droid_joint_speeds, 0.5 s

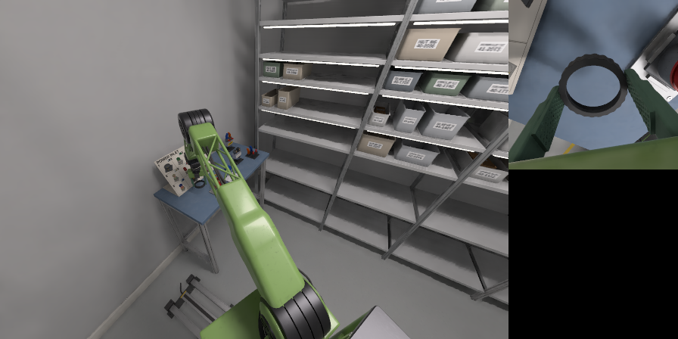R joints 1 64 78 0 38 -165, 1020 -22 76, 0 0 -100, -28 -96 0, 76. Torso joints 865. Base. Camera 13 148 939, 66 -43 -61, -54 -84 0

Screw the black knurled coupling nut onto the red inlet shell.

[0.16, -0.18, 0.21, 0.00, -0.03, -0.04, 0.36, 0.000, 0.000, 0.000, 0.000]
